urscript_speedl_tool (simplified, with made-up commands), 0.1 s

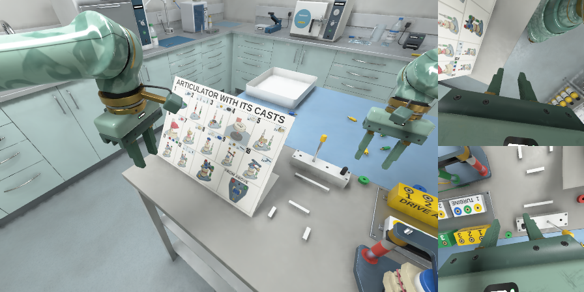R 394 346 335, -14 97 -21, -82 1 57, 50. L -157 285 286, 0 100 0, -36 0 -93, 32. Base. Head 0 42. Camera 515, 0 67 74, 100 0 0

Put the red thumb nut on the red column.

right: speedl(in_tool([0.000, 0.000, 0.000, 0.00, 0.00, 0.00]), a=5)
right: rq_move(140)
left: speedl(in_tool([0.000, 0.000, 0.000, 0.00, 0.00, 0.00]), a=5)
left: rq_move(181)
set_base([0.052, 0.055, 0.13])
set_head([0.00, 0.00])
